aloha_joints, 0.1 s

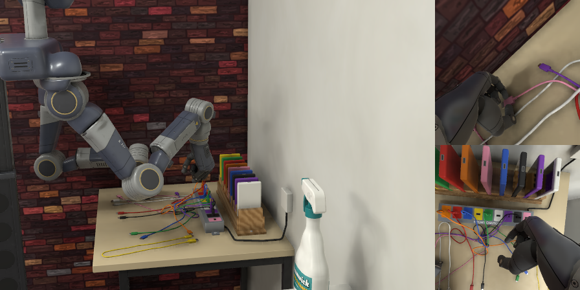R joints 14 41 -39 87 36 -112 78, 464 -53 159, -43 54 -73, 60 -43 -67, 16, tips 15 25 124, 16 69 125, 6 43 75, -10 40 66, -21 39 60. L joints 16 -2 -37 93 -43 -93 90, 390 225 -2, 3 8 -100, -33 -94 -9, 4, tips 18 -32 106, 19 -59 108, 6 -43 70, -10 -40 63, -21 -39 56. Torso joints 645. Base. Camera -72 -1752 739, 34 91 -26, 94 -35 -1
[0.276, -0.032, -0.647, 1.627, -0.752, -1.615, 1.575, 0.04, 0.018, -0.032, 0.106, 0.019, -0.059, 0.108, 0.006, -0.043, 0.070, -0.010, -0.040, 0.063, -0.021, -0.039, 0.056, 0.244, 0.723, -0.684, 1.511, 0.633, -1.947, 1.353, 0.17, 0.015, 0.025, 0.124, 0.016, 0.069, 0.125, 0.006, 0.043, 0.075, -0.010, 0.040, 0.066, -0.021, 0.039, 0.060, 0.645, 0.000, 0.000, 0.000]

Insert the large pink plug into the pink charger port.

[0.272, -0.026, -0.649, 1.657, -0.752, -1.645, 1.557, 0.00, 0.019, -0.040, 0.103, 0.020, -0.051, 0.104, 0.006, -0.043, 0.067, -0.010, -0.040, 0.060, -0.020, -0.039, 0.055, 0.245, 0.722, -0.684, 1.512, 0.633, -1.948, 1.353, 0.17, 0.015, 0.024, 0.124, 0.015, 0.069, 0.125, 0.006, 0.044, 0.074, -0.010, 0.040, 0.065, -0.021, 0.038, 0.060, 0.645, 0.000, 0.000, 0.000]
